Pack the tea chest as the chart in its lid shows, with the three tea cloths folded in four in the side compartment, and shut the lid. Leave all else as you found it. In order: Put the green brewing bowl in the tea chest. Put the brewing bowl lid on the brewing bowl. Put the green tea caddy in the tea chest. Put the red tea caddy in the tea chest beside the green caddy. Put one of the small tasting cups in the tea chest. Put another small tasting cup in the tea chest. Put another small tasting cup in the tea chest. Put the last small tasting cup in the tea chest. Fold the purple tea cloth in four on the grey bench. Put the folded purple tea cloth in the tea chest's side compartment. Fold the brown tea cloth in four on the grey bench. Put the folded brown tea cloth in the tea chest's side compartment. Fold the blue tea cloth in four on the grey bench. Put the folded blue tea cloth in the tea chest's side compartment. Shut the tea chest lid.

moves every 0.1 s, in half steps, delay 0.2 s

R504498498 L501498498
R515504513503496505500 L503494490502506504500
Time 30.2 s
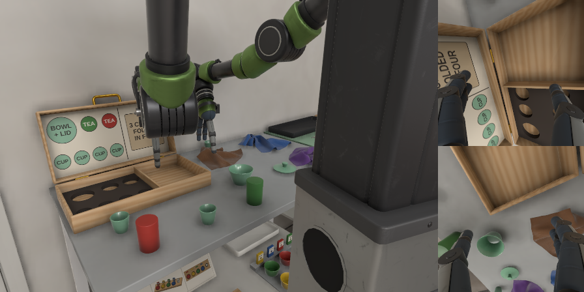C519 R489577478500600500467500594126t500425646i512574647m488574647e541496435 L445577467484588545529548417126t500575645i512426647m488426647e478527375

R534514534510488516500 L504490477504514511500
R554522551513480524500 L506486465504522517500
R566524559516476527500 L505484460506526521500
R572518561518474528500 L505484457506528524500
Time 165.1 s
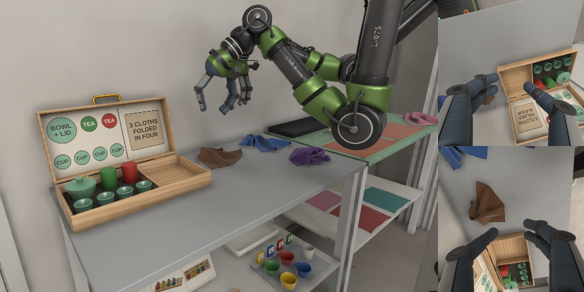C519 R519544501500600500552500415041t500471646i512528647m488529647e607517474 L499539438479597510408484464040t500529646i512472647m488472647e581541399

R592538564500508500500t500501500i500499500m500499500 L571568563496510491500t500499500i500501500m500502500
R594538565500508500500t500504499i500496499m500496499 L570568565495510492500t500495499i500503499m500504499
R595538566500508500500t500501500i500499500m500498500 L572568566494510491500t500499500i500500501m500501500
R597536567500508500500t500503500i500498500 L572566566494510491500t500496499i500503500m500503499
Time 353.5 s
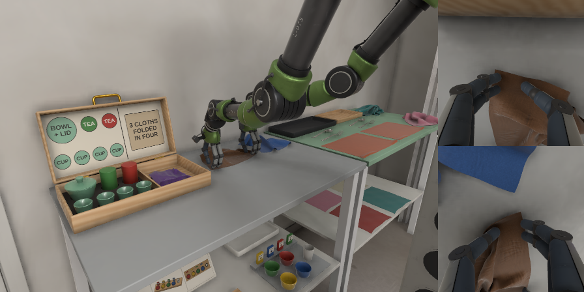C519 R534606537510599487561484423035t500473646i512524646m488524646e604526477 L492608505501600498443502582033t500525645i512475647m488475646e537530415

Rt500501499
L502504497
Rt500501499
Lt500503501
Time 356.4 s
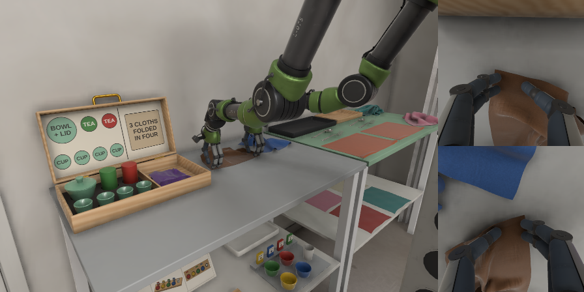C519 R536607537502600498563498422032t500475645i512524646m488524646e611532471 L492608505501600498443502582033t500526645i512475647m488475646e537530415

R501506498 Lt500502502
Rt500498501 L501506498
Lt500499500i500501500m500502500
Rt500497501 Lt500495498i500504499m500504499
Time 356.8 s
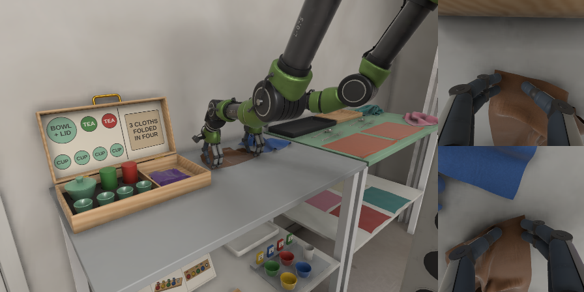C519 R536608537501600499563498422031t500476645i512524646m488524646e611532471 L492607505501600498443502582033t500526646i512476646m488475646e537530416

Lt500497499i500503500
Rt500496501 Lm500502500
Lt500500501i500500501
hold
Rt500502501i500496500m500497500 L502504497t500499500i500501500m500501500
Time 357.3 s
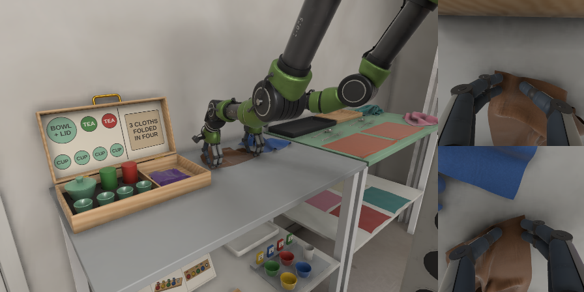C519 R536608537501600499562498422031t500476645i512524646m488524646e611532471 L492608505501600498443502582027t500523645i512478646m488478646e537530416

Rt500503501m500496501 Lt500491497i500507498m500507498
Rt500504500i500495500 Lt500483494i500514496m500513496
R502504497t500505500i500495500m500496500 Lt500479491i500517494m500517494
Rt500505500m500495500 L501502498t500484493i500514495m500514495
Ri500495500m500495500 L501502498t500489496i500510497m500511497
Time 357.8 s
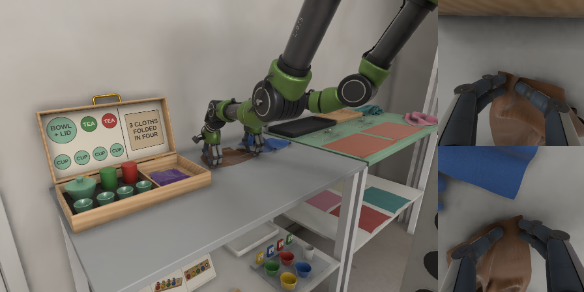C519 R536608538501600499563498422025t500478645i512520646m488521647e611532471 L492608505501600498443503582009t500512641i512486644m488486644e537530416

R505506496t500505500i500495500m500495500 Li500507498
Rt500505500m500495500 L501502498t500493498i500507498m500508498
Rt500505500i500495500m500495500 L501504498t500492497i500509497m500509497
Rt500505500i500496500m500495500 L501506498t500491497
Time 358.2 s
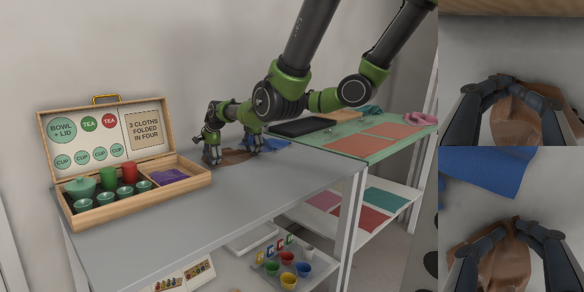C519 R536608537501600498563498422016t500483645i512515646m488516646e611532471 L492609505501600498443503582000t500504639i512493642m488493643e537530416

Rt500505500i500496500m500495500 Lm500509497
Rt500505500i500496500m500495500 Lt500491496i500509496m500510496
Rt500505500i500496500m500495500 Lt500490496i500510496m500511496
Rt500505500i500496500m500495500
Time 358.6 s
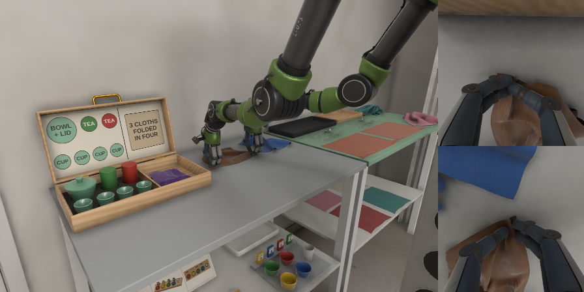C519 R536608537501600498563498422006t500488645i512511646m488511646e611532471 L492609505501600498443502582000t500504640i512494643m488493643e537530416

Rt500505500i500495500m500495500
Rt500506500i500495500m500495500 L501506498t500490495
Rt500502500i500495500m500494500 L501504498i500511496m500512496
Rt500501499i500494499m500498499
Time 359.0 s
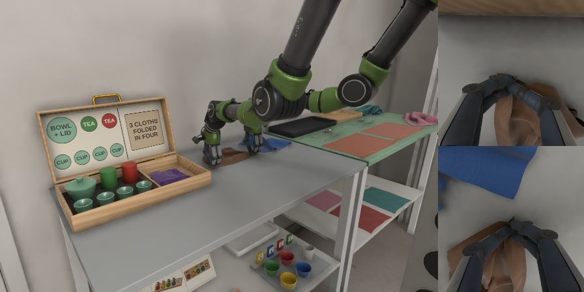C519 R536607537501600499563498422000t500491647i512507647m488508647e611532471 L492608505501600498443502582000t500503640i512494643m488493644e537530416

R502506497t500504498i500497499m500497499 Lm500512495
Rt500513494i500491496m500491496 L501506498t500489494i500511495m500512495
Rt500522490i500486493m500485493 Lt500488494
Rt500527485i500481490m500480490
hold
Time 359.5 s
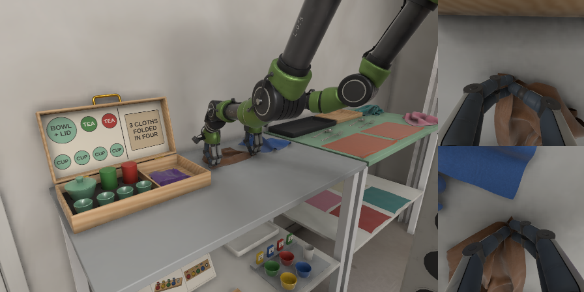C519 R536607537501600498563498422000t500490647i512506647m488507647e611532471 L492608505501600498443503582000t500504640i512495644m488494644e537530416

L502504497i500511495
R504506498
hold
hold
hold
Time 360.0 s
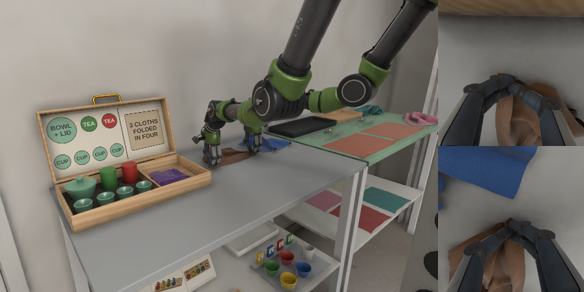C519 R536607537501600498563498422000t500493646i512505647m488505647e611532471 L492608505501600498443503582000t500504641i512495644m488494644e537530416

hold
hold
hold
L501506498
hold
hold
R504508498
hold
L502504497
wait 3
R506498494 L503494495
R506490494 L504484493500498500500
R507480493498502499500 L505476492500496500500
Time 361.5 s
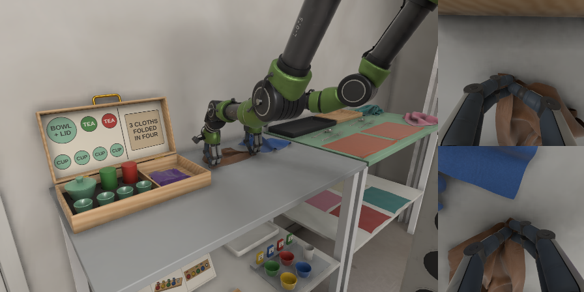C519 R536607537501600499563498422000t500493646i512505647m488505646e611532471 L492608505501600498443502582000t500504641i512495644m488494644e537530416

R506474494 L505470492i500512495m500513494
R504468493500504500500 L505466492500496500500
R504472493 L505468492500496500500t500487494
R503480495 L504478493
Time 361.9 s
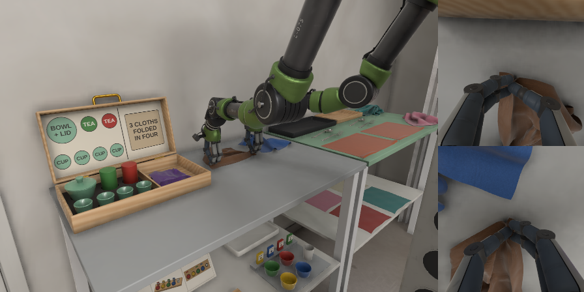C519 R537604537502600498562497421000t500493646i512505647m488505646e613533469 L493604504501600498442503581000t500504641i512495644m488494644e538532413

Lt500487493
Lt500486493i500512494m500514494
hold
hold
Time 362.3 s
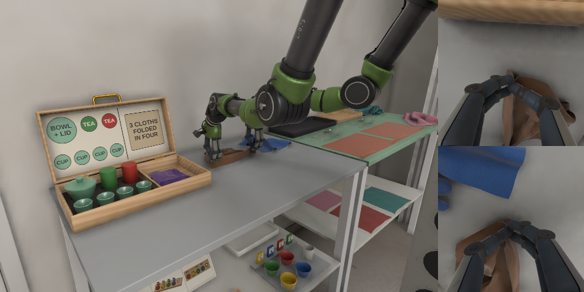C519 R537602536502600498561497421000t500493646i512505647m488505646e613533469 L493602503501600498441503580000t500504641i512495645m488494645e539532413

Li500513494m500514493
hold
R503484495 L503484495500498500500
R507458493 L508460488t500486492
R510434488502500501500 L512436481502496501500
R514422483 L517422478502496501500
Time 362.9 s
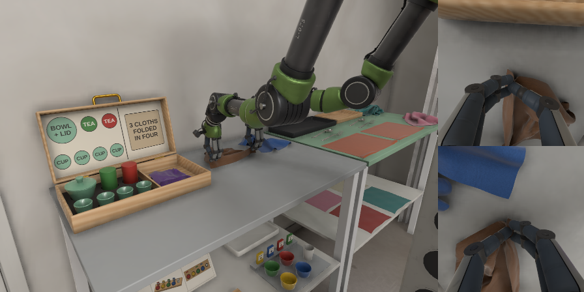C519 R537602536502600498561497421000t500493646i512505647m488505646e613533469 L493601503502600498441503580000t500503642i512495645m488495645e539532412

R516418479503500502500 L519418474503496502500
R520418477 L520418472503496502500
R521418475 L522420469502496501500
R524420473 L523422467
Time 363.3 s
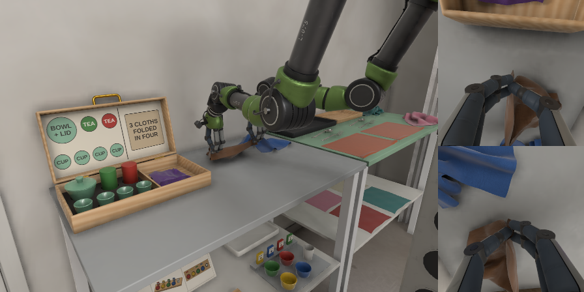C519 R539591534501600499561498421000t500493646i512505647m488505646e616535466 L495590500501600499439501579000t500503642i512495645m488495645e541534408

R527424470500500500500 L527424465
R530426465500502500500 L529426462498498499500
R532428461 L531428458
R533428459 L533428457500498500500
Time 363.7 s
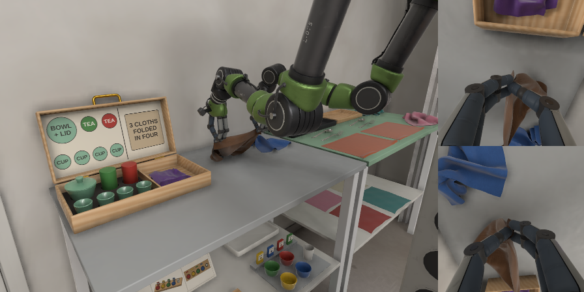C519 R543576529500600500561500421000t500493646i512505647m488505646e621537462 L499576495500600500437500578000t500503642i512495645m488495645e545537402

R534430458 L534430455
R535432456 L535432456
R536434454 L536434454498498499500
R540436452498502499500 L539436451
